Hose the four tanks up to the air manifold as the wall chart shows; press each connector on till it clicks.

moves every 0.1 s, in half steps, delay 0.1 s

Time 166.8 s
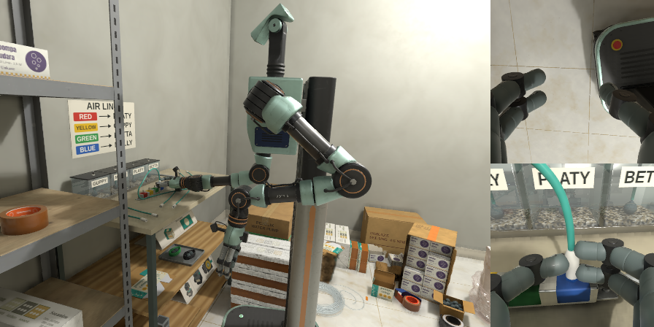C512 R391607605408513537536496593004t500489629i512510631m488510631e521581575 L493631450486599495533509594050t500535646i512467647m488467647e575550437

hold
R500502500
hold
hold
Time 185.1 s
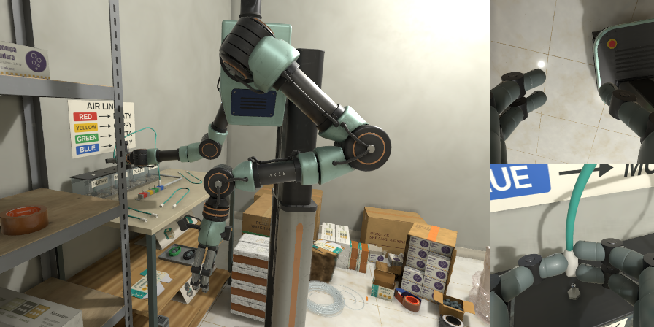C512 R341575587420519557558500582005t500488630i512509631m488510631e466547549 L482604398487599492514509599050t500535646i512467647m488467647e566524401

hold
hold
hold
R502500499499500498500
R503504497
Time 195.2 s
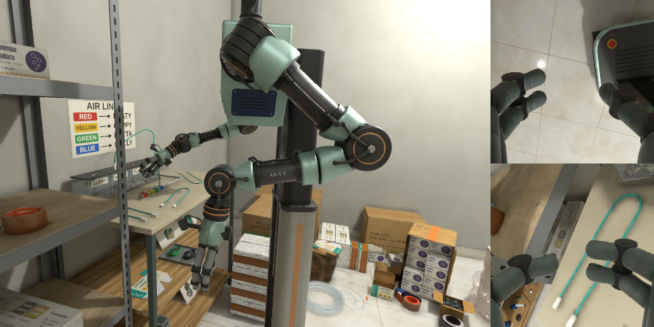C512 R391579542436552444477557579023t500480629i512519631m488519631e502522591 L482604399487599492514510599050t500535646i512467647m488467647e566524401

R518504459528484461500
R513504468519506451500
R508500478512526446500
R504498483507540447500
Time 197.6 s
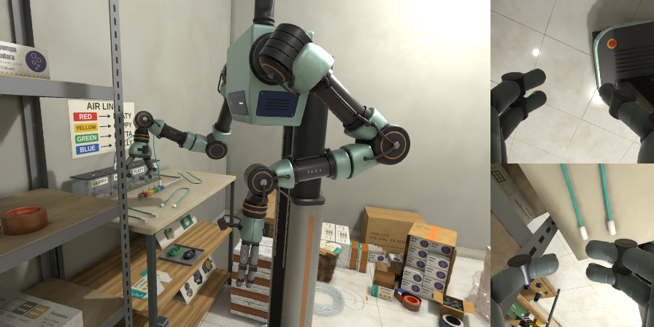C512 R399579514498597475566520572022t500480629i512519631m488519631e469548556 L506604404488599490494510599050t500535646i512467647m488467647e586524422

hold
hold
hold
hold
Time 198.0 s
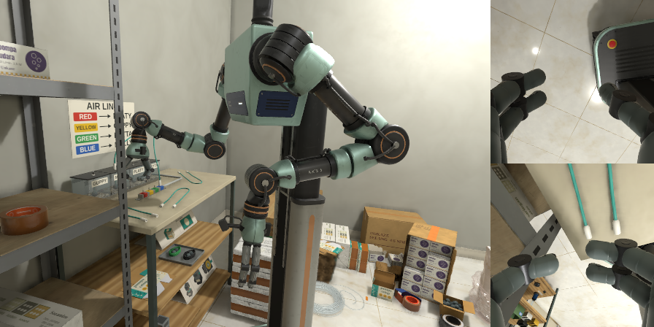C512 R397580512498597475566520573022t500480629i512519631m488519631e468548556 L506605403489599490493509599050t500535646i512467647m488467647e587524424

hold
hold
hold
hold
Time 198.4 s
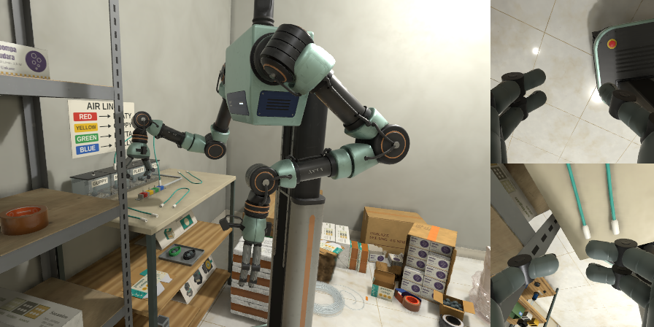C512 R398579513498597475566520573022t500480629i512519631m488519631e468548556 L506604404489599490494509599050t500535646i512467647m488467647e587524424

R502502499490512498500
R503508500478526495500
R504512499468538490500
R506512498462546485500
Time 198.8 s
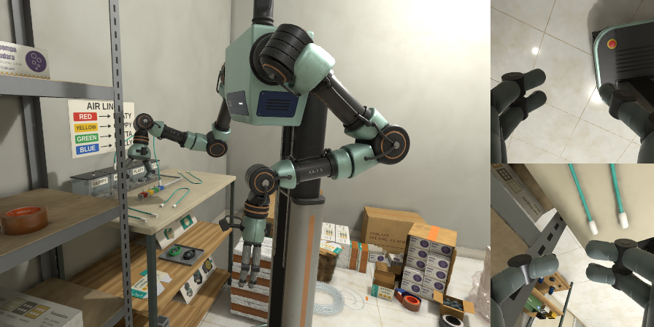C512 R398581512497594465575525561022t500480629i512519631m488519631e470546561 L506604403489599490494509599050t500535646i512467647m488467647e587524424

R506512498460552481500
R507512496461554478500
R506512495461554475500
R505512493461552472500
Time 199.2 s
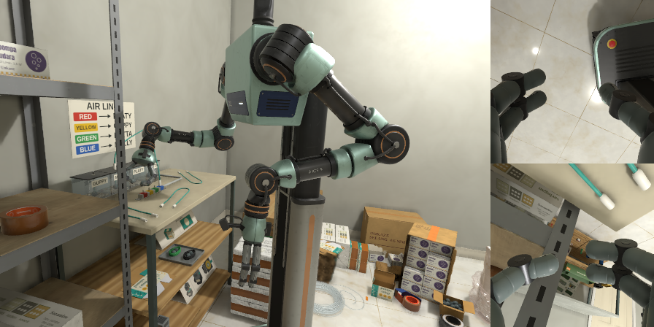C512 R399583511491581441595524519022t500480629i512519631m488519631e476541575 L506604404489599490493509599050t500535646i512467647m488467647e587524424

R505510491464550473500
R506512492463550471500
R508510491461550470500
R506510492463548468500
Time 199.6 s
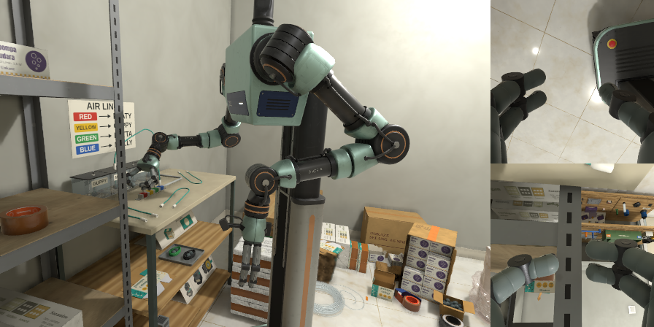C512 R399586509481564426597501477022t500480629i512519631m488519631e483538581 L506604404489599490494509599050t500535646i512467647m488467647e587524424

R505508491464546470500
R505508491463546468500
R506508492463546468500
R506506495463546468500
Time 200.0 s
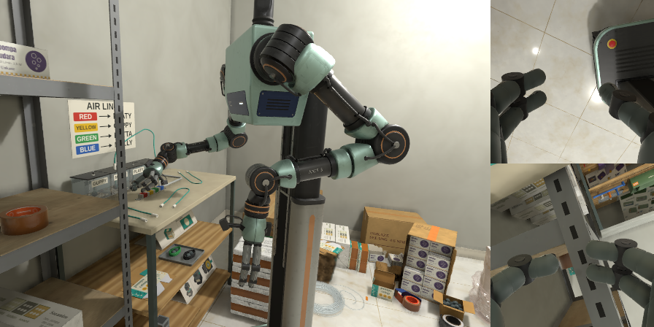C512 R400588507467548419579468448022t500480629i512519631m488519631e490538581 L506604404489599490494509599050t500535646i512467647m488467647e587524424

R505504496462546467500
R503504497460546465500
R503504497459544467500
R503504500460544468500
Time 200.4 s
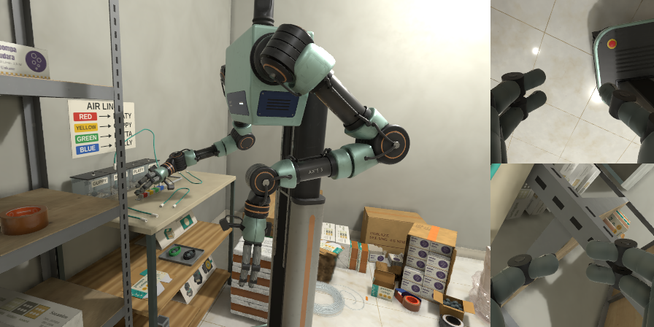C512 R400588507449535421546434441022t500480629i512519631m488519631e499540578 L506604404489599490493509599050t500535646i512467647m488467647e587524424

R503504503460544468500
R501502504457544468500
R500502506459542469500
R500504506459542469500
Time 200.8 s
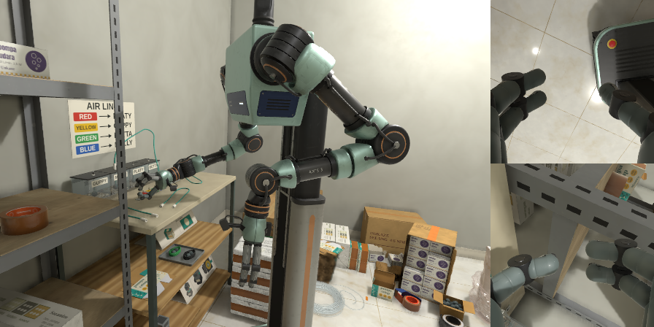C512 R400589508432526432509410456022t500480629i512519631m488519631e508542572 L506604404489599490493509599050t500535646i512467647m488467647e587524424

R498502507456544469500
R499502508457542471500
R499504508457542471500
R499504508456542472500
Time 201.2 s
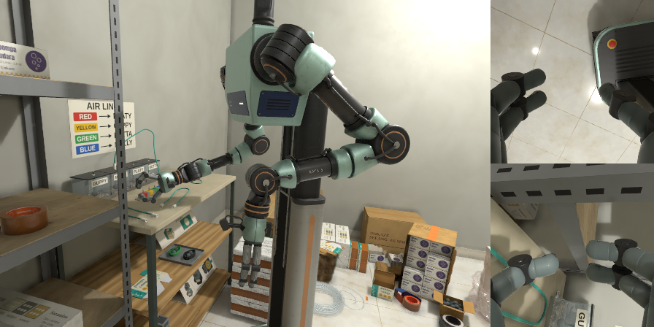C512 R400590510418524448477403491022t500480629i512519631m488519631e515543565 L506604404489599490493509599050t500535646i512467647m488467647e587524424

R501504510453542472500
R499506511453540472500
R499506508456538472500
R500506506453540472500
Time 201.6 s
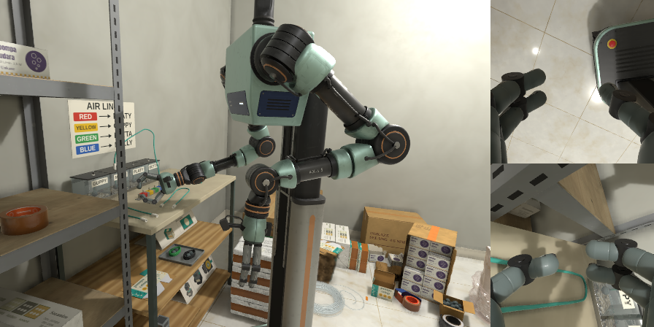C512 R399592513410528466460415534022t500480629i512519631m488519631e521545557 L506604403489599490493509599050t500535646i512467647m488467647e587524424

R500506503451540470500
R500508503453540472500
R500508500453538472500
R500508497450538472500
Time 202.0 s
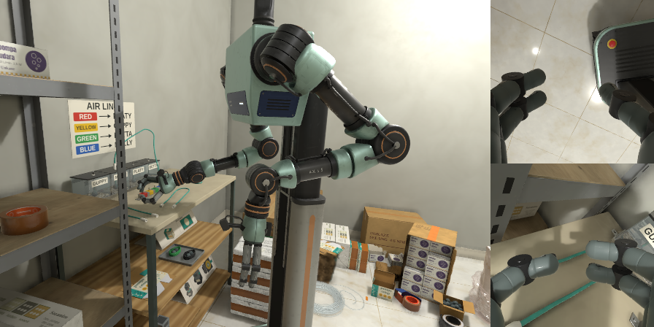C512 R400594514410539482461444573022t500480629i512519631m488519631e524546549 L506604403489599490493509599050t500535646i512467647m488467647e587524424

R501508492451538470500
R503508487453536469500
R503508485452536467500
R503508482452534465500
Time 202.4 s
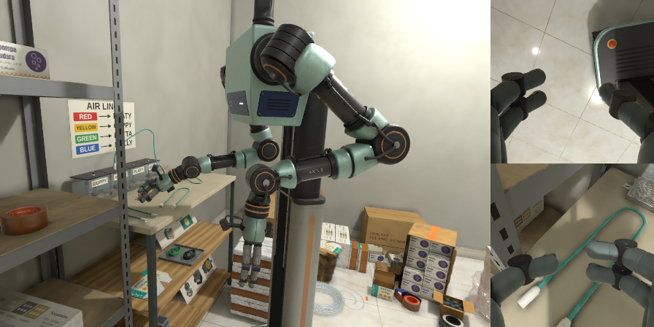C512 R400596512417554489478484596022t500480629i512519631m488519631e524547541 L506604403489599490493509599050t500535646i512467647m488467647e587524424

R505506481455534462500
R505506478458534459500
R506508479461532457500
R507508481466532453500
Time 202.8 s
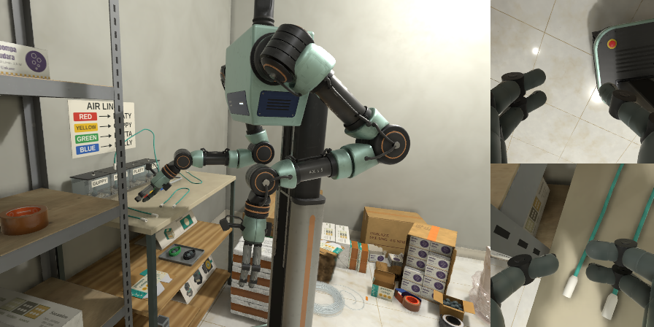C512 R402598508432573488505521598022t500480629i512519631m488519631e518550536 L506604403489599490493509599050t500535646i512467647m488467647e587524424

R506508485470534449500
R505510491478534446500
R506512495485536442500
R505514496490534441500
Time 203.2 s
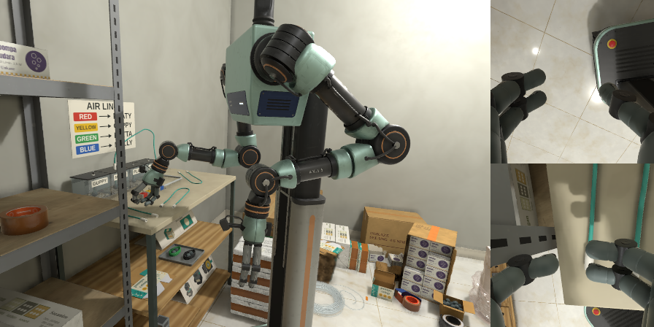C512 R404601504461591485541531586022t500480629i512519631m488519631e505554536 L506604403489599490493509599050t500535646i512467647m488467647e587524424

R505516496495532441500
R505518496501528442500
R503516495503520451500
R502512496504512465500
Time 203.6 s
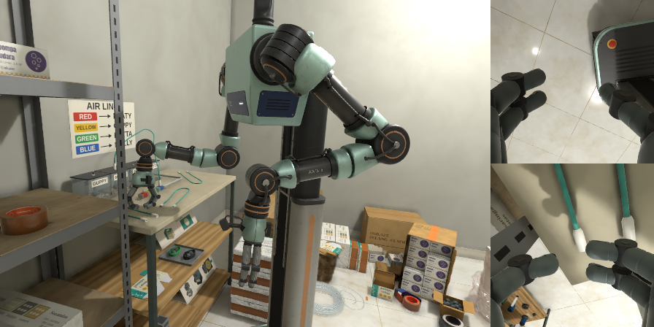C512 R406605503500599487569509572022t500480629i512519631m488519631e484555534 L506604403489599490494509599050t500535646i512467647m488467647e587524424

R503506497
R502502499502500496500
R503500500
R503498500500500500500
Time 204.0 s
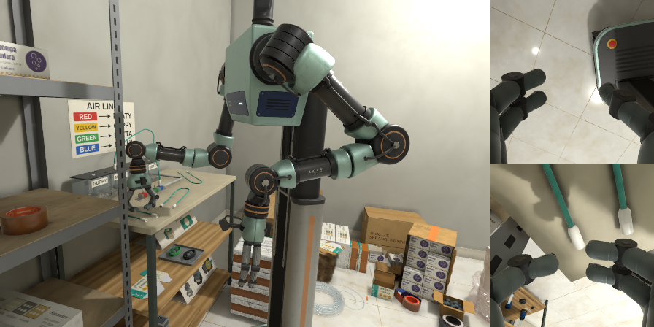C512 R406607503511599489572500570022t500480629i512519631m488519631e476554532 L506604403489599490494509599050t500535646i512467647m488467647e587524424

R501500502
R503512503
R504526505500498500500
R505532506
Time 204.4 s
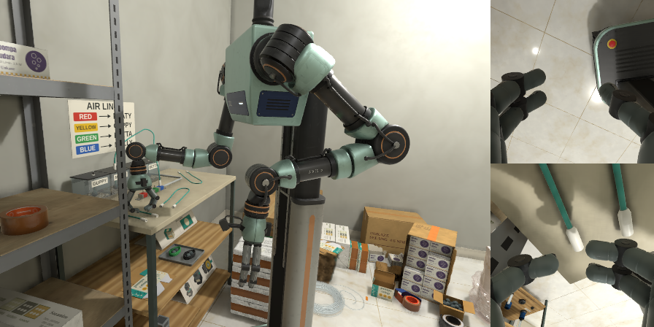C512 R407609503511599489572500570022t500480629i512519631m488519631e476554532 L506604403489599490493509599050t500535646i512467647m488467647e587524424

R504530505
R504528502
R503526500
R500518500
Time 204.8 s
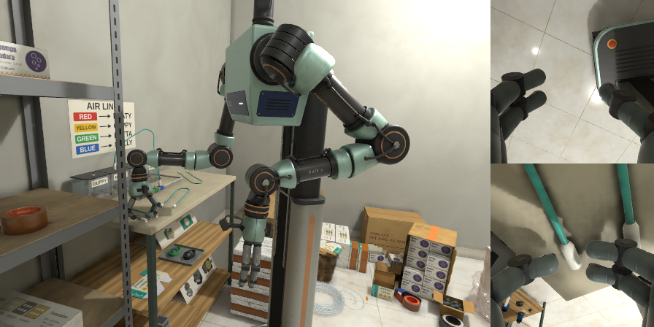C512 R407615504511599489571500570022t500480629i512519631m488519631e477554532 L506604403489599490493509599050t500535646i512467647m488467647e587524424

R500510500
hold
hold
Rt500504500i500497501m500495500
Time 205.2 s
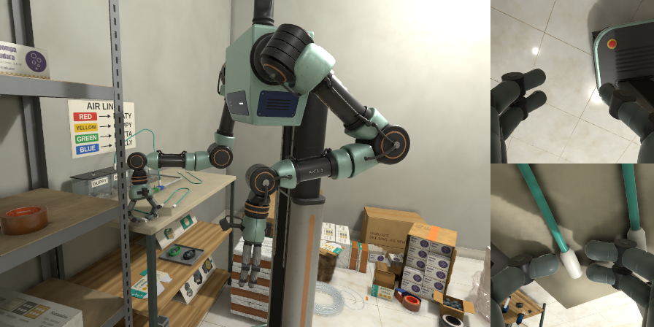C512 R407617504511599489571500570022t500480629i512519630m488519631e477554532 L506604403489599490494509599050t500535646i512467647m488467647e587524424

Rt500505500i500496501
R500502500i500496501m500495500
Rt500503500i500496501m500495500
Rt500498500i500496501m500495500
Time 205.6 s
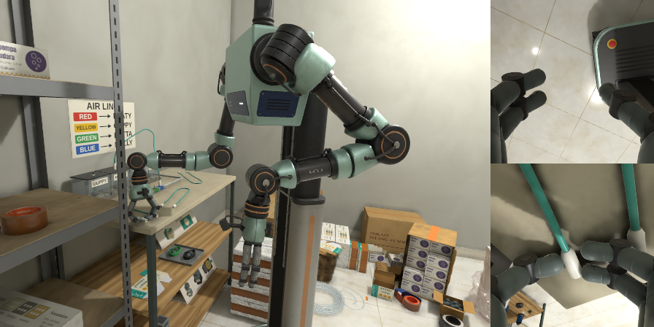C512 R407617504511599489571500570014t500484630i512515630m488515631e477554532 L506604403489599490494509599050t500535646i512467647m488467647e587524424

Ri500496501m500500499
Ri500496501
Ri500496501
Ri500496501m500501500
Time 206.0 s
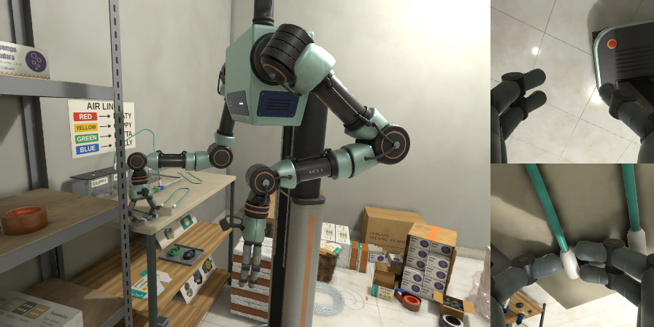C512 R407617504511599489571500570012t500482630i512510630m488514630e477554532 L506604403489599490493509599050t500535646i512467647m488467647e587524424

Ri500496501
Rt500502500i500499501
Rt500510496i500496498m500494498
Rt500517491i500491494m500488494
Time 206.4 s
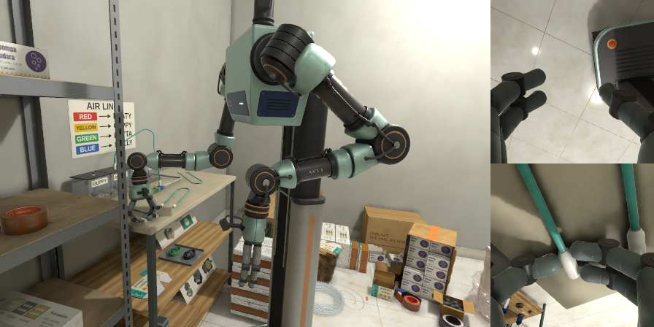C512 R407617504511599489571500570011t500483630i512507630m488514630e477554532 L506604403489599490493509599050t500535646i512467647m488467647e587524424

Rt500520486i500485490m500484490
Rt500518488i500485490m500485491
Rt500518488i500484490m500484491
Rt500518488
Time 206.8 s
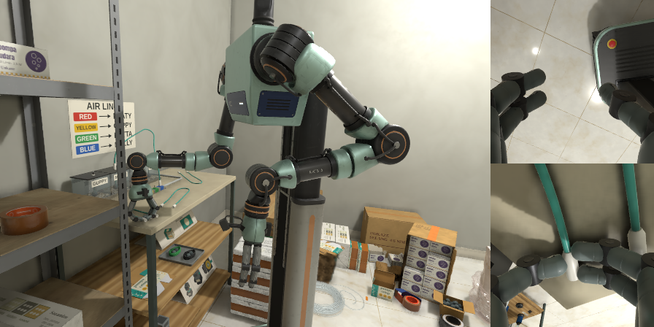C512 R407617504511599489571500570005t500487628i512507629m488511630e477554532 L506604403489599490493509599050t500535646i512467647m488467647e587524424

Ri500483490
Rt500519488m500484490
R500496500497498503500
R498476501488494513500
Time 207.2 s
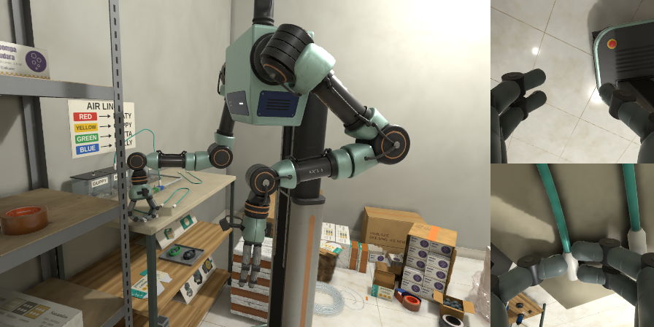C512 R407617504511599489571500570004t500488628i512508630m488511630e477554532 L506604403489599490493509599050t500535646i512467647m488467647e587524424

R495450504476488528500t500518488i500483490m500484490
R491432511474480543500t500515491i500485492m500487493
R482426515474474553500t500516489i500484490m500486491
R474428522478470561500t500518487i500482489m500484490
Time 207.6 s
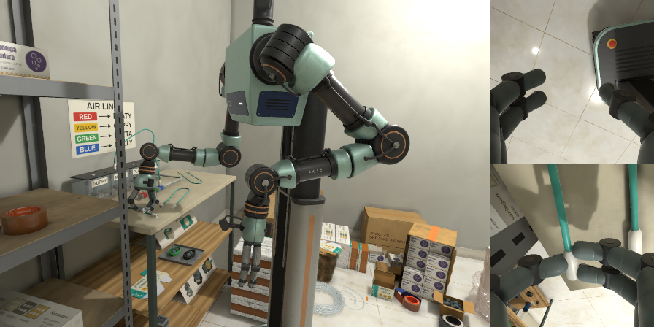C512 R404606505488596473558528576004t500488629i512508631m488511631e485554542 L506604403489599490494509599050t500535646i512467647m488467647e587524424

R468440527485470563500t500520486i500481488m500483489
R467454533489472561500
R468464540495474562500
R472476547497480562500
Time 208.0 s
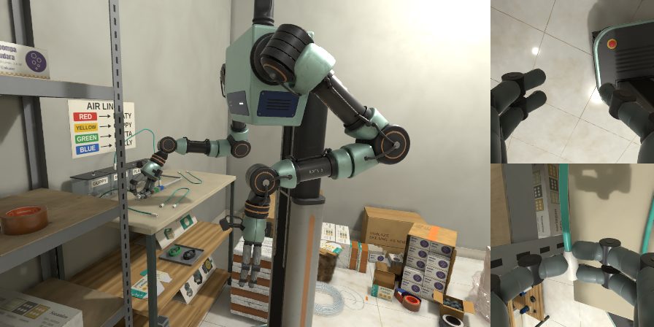C512 R397594511455579458521555581004t500488629i512508631m488510631e494547566 L506604404489599490493509599050t500535646i512467647m488467647e587524424

R474486553496486561500
R477494563498496557500
R478496571503506553500
R486496551503508534500
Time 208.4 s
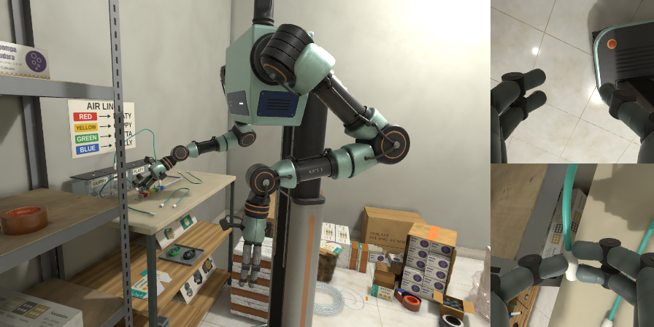C512 R391590524430553453489557581004t500488629i512508631m488510630e500536582 L506604404489599490493509599050t500535646i512467647m488467647e587524424

R495498528503506519500
R496500514502504509500t500519487i500482488m500485490
R496500511501504507500t500515490i500484491m500487492
R497500513501506507500t500514491i500485492m500488493
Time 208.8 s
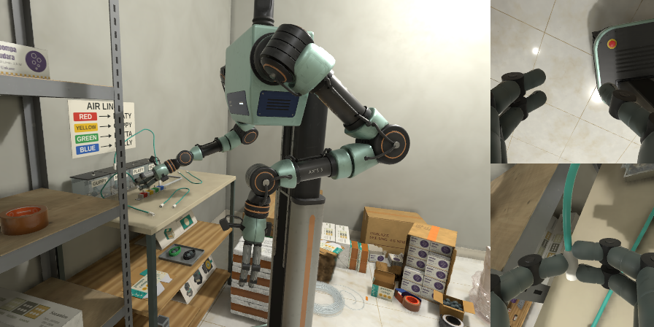C512 R389590530421543456484554583004t500488629i512508631m488510630e502534584 L506604404489599490494509599050t500535646i512467647m488467647e587524424

R497500513502506506500
R497500513504504507500i500485491
R497500513502504509500
R499500511501504507500
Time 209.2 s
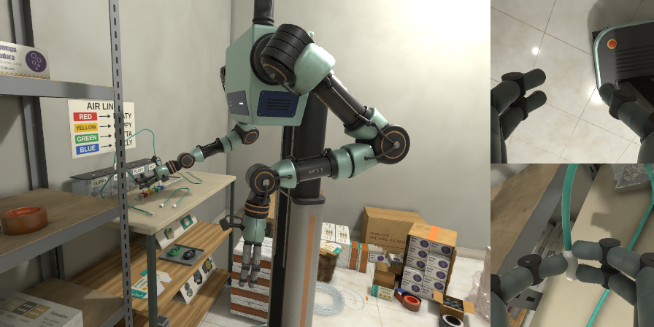C512 R388590533417540460484552584004t500488629i512508632m488510631e503534584 L506604404489599490494509599050t500535646i512467647m488467647e587524424

R499498508501502507500
R498498510502502506500
R497500518504506507500
R495500544509516516500e510500497 Le500500500
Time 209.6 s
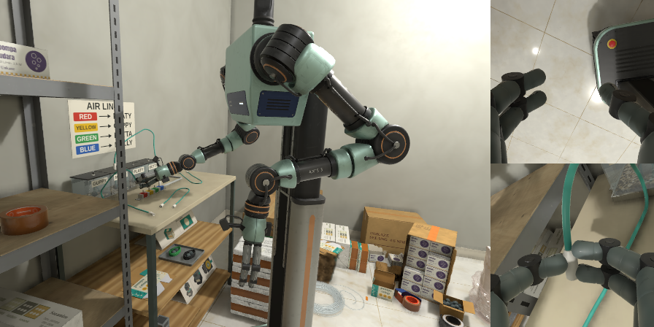C512 R388590536415536462483550585004t500488629i512508632m488510631e504534584 L506604404489599490493509599050t500535646i512467647m488467647e587524424

R491498570515526527500
R488500604525540533500
R490502618534550534500t500516489i500484490m500487492
R488514604536550527500t500518488i500483489m500486491
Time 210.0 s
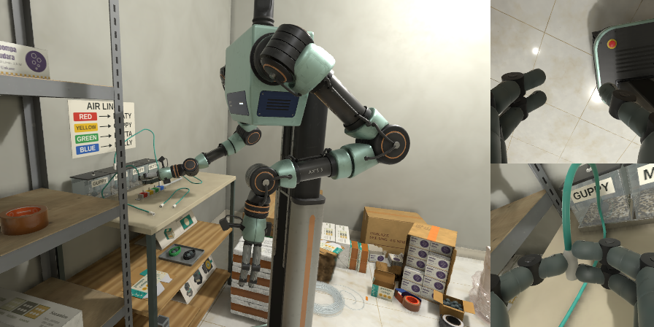C512 R386590553404522485494537593004t500488629i512508632m488510631e506534583 L506604404489599490493509599050t500535646i512467647m488467647e587524424

R484524589538552518500t500519486i500481488m500484490
R480536564534548506500t500520485i500480487m500483489
R479544541526542497500
R480538520518530493500
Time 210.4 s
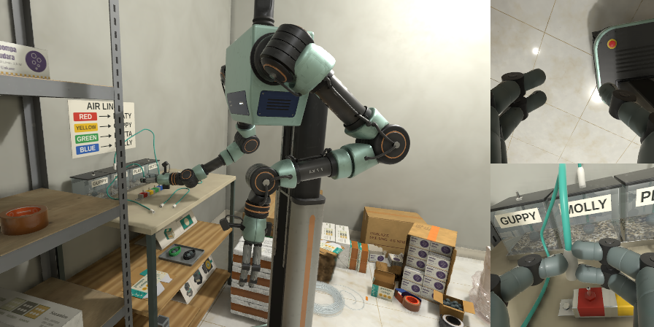C512 R382596571404512524525512596004t500488629i512508632m488510630e504543572 L506604404489599490494509599050t500535646i512467647m488467647e587524424

R484526506510518494500
R493514501505508496500t500519486i500481488m500484490
Rt500516489i500484490m500487492
R500498500t500515490i500485491m500488493
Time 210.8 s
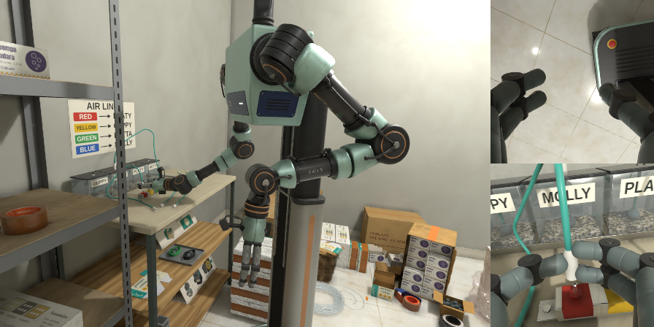C512 R380601574407513535536505593004t500488629i512508632m488509630e499548563 L506604404489599490494509599050t500535646i512467647m488467647e587524424

hold
hold
R499498498
R497498497
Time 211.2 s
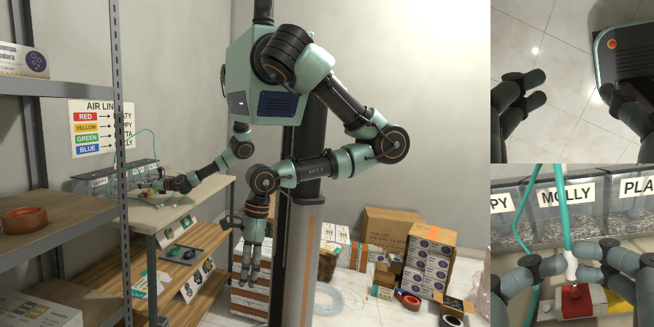C512 R380601574407513535536505593004t500488629i512508632m488510631e499548563 L506604404489599490493509599050t500535646i512467647m488467647e587524424

hold
hold
hold
R500500500501502502500
R501502502504502505500
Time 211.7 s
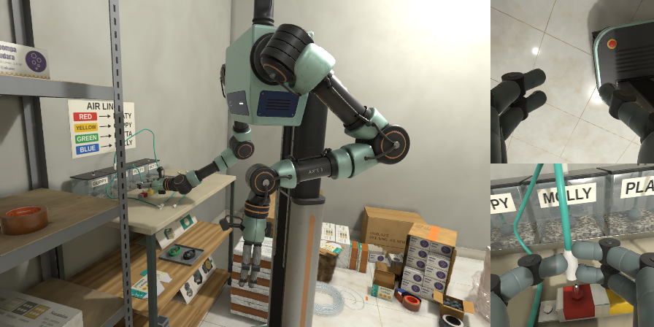C512 R380601573407513535536505593004t500488629i512508632m488510631e498548563 L506604404489599490493509599050t500535646i512467647m488467647e587524424

R503506500505500509500
R504508499505498509500
R503508497504500507500
R502510499
